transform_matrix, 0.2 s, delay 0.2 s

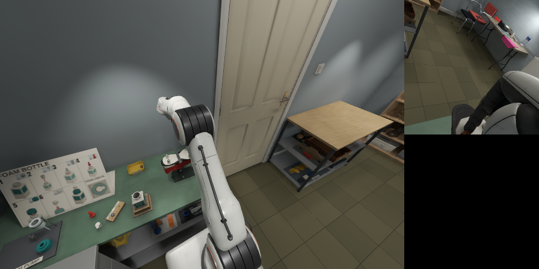R 599 -138 212, -5 -3 -100, -76 -64 6, 0, tips 22 50 176, 23 81 178, 9 63 90, -14 59 80, -31 59 72. Base. Camera 17 117 835, 67 -36 -65, -47 -88 0
matrix: 0.643 -0.764 -0.049 0.599 -0.765 -0.643 -0.031 -0.138 -0.008 0.057 -0.998 0.212; gripper: 0.000; thumb: 0.022 0.050 0.176; index: 0.023 0.081 0.178; middle: 0.009 0.063 0.090; ring: -0.014 0.059 0.080; little: -0.031 0.059 0.072
base: 0.000 0.000 0.000

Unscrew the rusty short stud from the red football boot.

matrix: 0.978 -0.207 -0.020 0.598 -0.208 -0.976 -0.063 -0.141 -0.006 0.066 -0.998 0.211; thumb: 0.023 0.078 0.165; index: 0.028 0.052 0.166; middle: 0.009 0.063 0.089; ring: -0.014 0.061 0.080; little: -0.030 0.059 0.072
